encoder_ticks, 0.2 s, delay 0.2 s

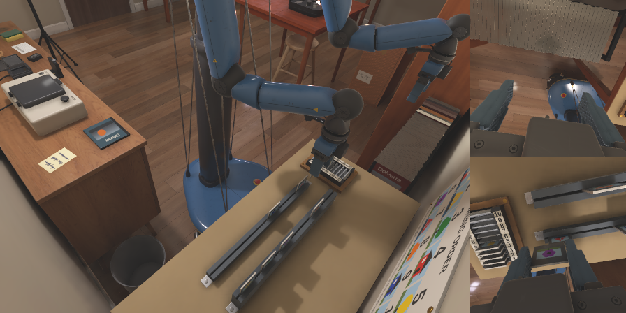R joints -15 5 99 0 -104 15, 455 -113 127, 0 0 -100, 0 -100 0, 49. L joints 19 21 91 0 -112 -19, 528 366 205, 0 0 -100, 0 -100 0, 94. Torso joints 803. Base. Camera 626 -699 739, -44 52 -73, 72 69 5
1873,2109,3172,2047,865,2222,49,2259,2289,3087,2047,769,1836,94,803,0,0,2048

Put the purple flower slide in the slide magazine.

1733,2185,3063,2052,898,2363,46,2259,2288,3087,2048,768,1837,94,803,0,0,2048
